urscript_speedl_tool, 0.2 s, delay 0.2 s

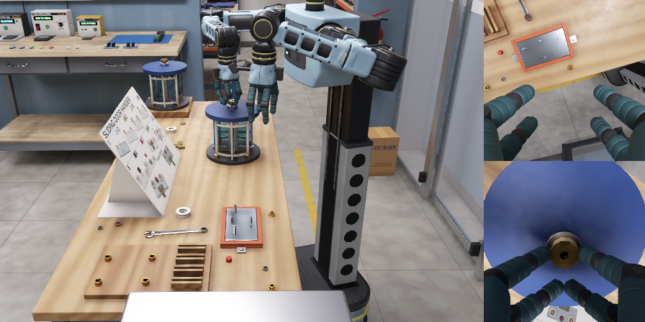R -53 546 1612, 0 100 0, 52 0 -85, 24, tips 19 -20 131, 19 20 131, -19 7 127, -19 -8 127. L 51 433 1179, -1 100 1, 30 0 95, 56, tips 19 36 131, 19 -37 131, -19 -36 131, -19 36 131. Base. Camera 755, 0 44 90, 100 1 0

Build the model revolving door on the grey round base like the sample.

speedl(in_tool([0.000, 0.016, -0.009, 0.00, 0.00, -0.85]), a=5) # right
rq_move(184) # right
set_thumb([0.000, -0.028, 0.003]) # right
set_index([0.000, 0.031, 0.004]) # right
set_middle([0.000, 0.023, 0.003]) # right
set_ring([0.000, -0.023, 0.003]) # right
speedl(in_tool([0.000, 0.000, 0.000, 0.00, 0.00, 0.00]), a=5) # left
rq_move(127) # left
set_thumb([0.000, 0.000, 0.000]) # left
set_index([0.000, 0.000, 0.000]) # left
set_middle([0.000, 0.000, 0.000]) # left
set_ring([0.000, 0.000, 0.000]) # left
set_base([0.000, 0.000, 0.00])
